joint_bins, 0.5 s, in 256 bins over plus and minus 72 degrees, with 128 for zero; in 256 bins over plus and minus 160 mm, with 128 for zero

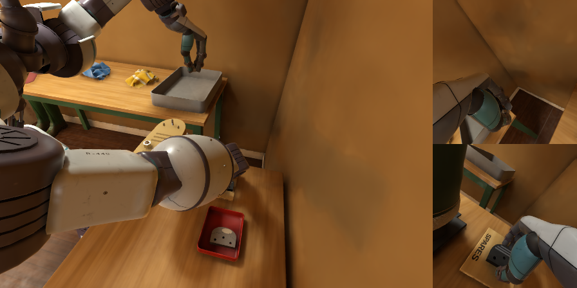R joints -51 144 55 95 128 -30 -51, 727 -60 28, 0 0 -100, 15 99 0, 52, tips 21 21 153, 30 94 155, 6 94 154. L joints 164 40 -112 128 93 -103 131, 582 158 388, 0 1 -100, -59 -81 -1, 7, tips 21 -42 153, 34 -67 155, 9 -71 155. Torso joints 388. Camera 699 -570 632, -2 77 -64, 100 6 5

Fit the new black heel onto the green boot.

134 126 129 132 128 124 132 72 128 138 126 128 120 126 128 123 128 128 128 128 128 128 128 128 0 128 128 128 128 128 128 128 128 128 128
